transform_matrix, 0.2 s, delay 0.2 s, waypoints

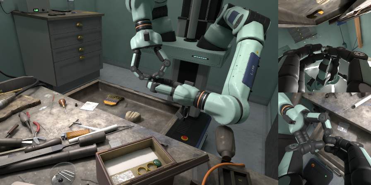R 707 90 175, 23 38 -89, 49 -84 -23, 0, tips 0 -11 158, 15 9 160, -15 9 159. L 700 89 158, -13 -99 -1, 94 -13 31, 10, tips 0 19 159, 15 -15 160, -15 -12 160. Camera 1310 371 453, -78 -43 -45, -51 86 6
right matrix: 0.838 0.493 0.234 0.707 0.386 -0.839 0.383 0.090 0.385 -0.231 -0.893 0.175; gripper: 0.000; thumb: 0.000 -0.011 0.158; index: 0.015 0.009 0.160; middle: -0.015 0.009 0.159
left matrix: 0.306 0.943 -0.129 0.700 -0.028 -0.127 -0.992 0.089 -0.952 0.307 -0.013 0.158; gripper: 0.010; thumb: 0.000 0.019 0.159; index: 0.015 -0.015 0.160; middle: -0.015 -0.012 0.160

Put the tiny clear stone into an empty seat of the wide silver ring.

right matrix: 0.841 0.487 0.235 0.708 0.383 -0.843 0.378 0.090 0.382 -0.228 -0.896 0.175; gripper: 0.004; thumb: 0.000 -0.014 0.158; index: 0.015 0.012 0.160; middle: -0.015 0.012 0.160
left matrix: 0.307 0.945 -0.117 0.700 -0.025 -0.115 -0.993 0.089 -0.951 0.308 -0.011 0.158; gripper: 0.000; thumb: 0.000 0.016 0.158; index: 0.015 -0.009 0.156; middle: -0.015 -0.010 0.159
